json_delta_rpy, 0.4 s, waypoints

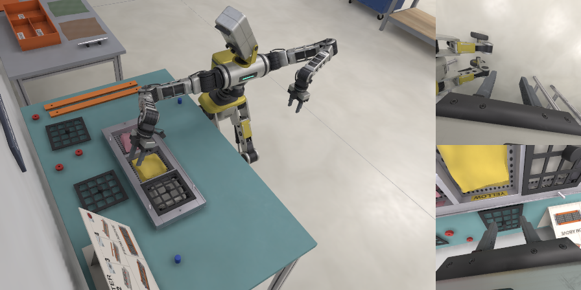R 277 -708 144, 14 -45 -88, 99 14 8, 48. L 329 164 142, 0 0 -100, 100 1 0, 50. Base. Camera 1198 -1007 1267, -54 43 -73, 54 84 9

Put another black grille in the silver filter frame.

{"right": {"position": {"x": -17.2, "y": -73.5, "z": -20.9}, "rotation": {"roll": -4.8, "pitch": 1.6, "yaw": 6.2}}}
